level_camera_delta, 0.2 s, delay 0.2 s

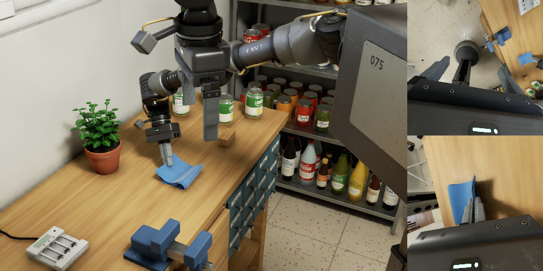R -118 803 1154, 17 82 -55, -80 44 41, 3. L -9 331 609, 0 100 0, -29 0 96, 110. Camera 1723, 0 52 85, 100 1 0

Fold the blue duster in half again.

R501506500500500498497 L500500500
